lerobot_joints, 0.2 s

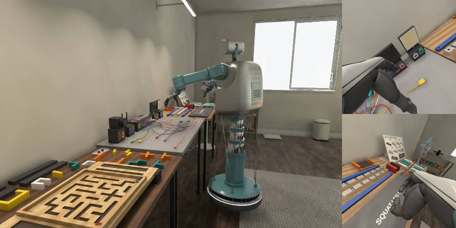R joints 32 24 -24 116 2 -98 82, 541 -235 188, 33 27 -90, 64 -77 0, 9, tips 18 30 106, 18 64 108, 6 43 74. L joints 74 54 -85 111 38 -76 96, 522 258 145, 5 -13 -99, -88 -48 2, 96, tips 16 12 123, 21 -106 124, 4 -106 125. Torso joints 349. Base. Camera -925 1715 436, 70 -69 -18, -71 -71 0
{"right_j1.pos": 32.2, "right_j2.pos": 23.7, "right_j3.pos": -23.6, "right_j4.pos": 115.6, "right_j5.pos": 2.2, "right_j6.pos": -98.5, "right_j7.pos": 82.2, "right_grip.pos": 9, "right_thumb_x.pos": 17.6, "right_thumb_y.pos": 29.9, "right_thumb_z.pos": 106.1, "right_index_x.pos": 17.5, "right_index_y.pos": 64.3, "right_index_z.pos": 108.1, "right_middle_x.pos": 6.3, "right_middle_y.pos": 43.5, "right_middle_z.pos": 74.3, "left_j1.pos": 74.2, "left_j2.pos": 53.5, "left_j3.pos": -84.6, "left_j4.pos": 110.9, "left_j5.pos": 37.7, "left_j6.pos": -76.2, "left_j7.pos": 95.5, "left_grip.pos": 100, "left_thumb_x.pos": 15.5, "left_thumb_y.pos": 12.4, "left_thumb_z.pos": 122.8, "left_index_x.pos": 20.8, "left_index_y.pos": -105.9, "left_index_z.pos": 124.0, "left_middle_x.pos": 4.3, "left_middle_y.pos": -106.0, "left_middle_z.pos": 125.3, "t1.pos": 348.9, "forward.pos": 0.0, "left.pos": 0.0, "turn_left.pos": 0.0}

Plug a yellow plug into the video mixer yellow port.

{"right_j1.pos": 32.2, "right_j2.pos": 23.7, "right_j3.pos": -23.6, "right_j4.pos": 115.6, "right_j5.pos": 2.2, "right_j6.pos": -98.5, "right_j7.pos": 82.2, "right_grip.pos": 9, "right_thumb_x.pos": 17.7, "right_thumb_y.pos": 29.6, "right_thumb_z.pos": 106.2, "right_index_x.pos": 17.5, "right_index_y.pos": 64.0, "right_index_z.pos": 108.0, "right_middle_x.pos": 6.2, "right_middle_y.pos": 43.4, "right_middle_z.pos": 73.7, "left_j1.pos": 73.4, "left_j2.pos": 53.3, "left_j3.pos": -84.7, "left_j4.pos": 110.0, "left_j5.pos": 36.9, "left_j6.pos": -75.2, "left_j7.pos": 95.5, "left_grip.pos": 86, "left_thumb_x.pos": 15.5, "left_thumb_y.pos": -1.6, "left_thumb_z.pos": 123.8, "left_index_x.pos": 20.8, "left_index_y.pos": -92.9, "left_index_z.pos": 125.0, "left_middle_x.pos": 4.3, "left_middle_y.pos": -98.0, "left_middle_z.pos": 125.3, "t1.pos": 348.9, "forward.pos": 0.1, "left.pos": -0.1, "turn_left.pos": 0.0}
